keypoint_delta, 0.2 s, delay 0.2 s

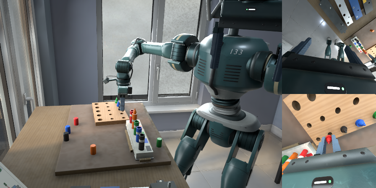R -75 434 1009, -1 100 0, -8 0 100, 19. L 206 86 417, 0 100 0, -71 0 70, 110. Base. Camera 509, 1 34 94, 100 -4 0

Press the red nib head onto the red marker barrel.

R527443444501501506502501493 L500500500
